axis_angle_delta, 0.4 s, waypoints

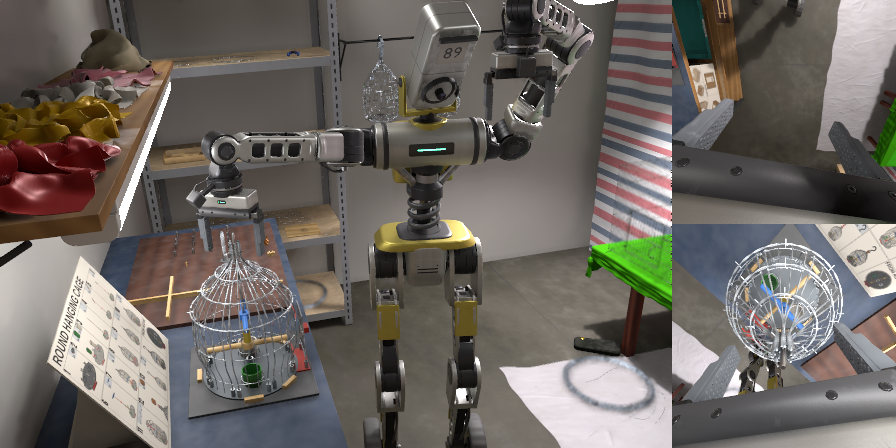R 495 -465 313, 0 0 -100, -30 -95 0, 108. L 378 135 532, 0 0 -100, 0 100 0, 110. Base. Camera 1556 -231 791, -92 -2 -38, 0 100 -6

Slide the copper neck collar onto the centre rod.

right position: -2.2 -0.7 4.3; rotation: -0.04 0.04 -1.00 1.5; gripper: 6.8
left position: 0.0 0.0 0.0
base: 0.0 0.0 0.0
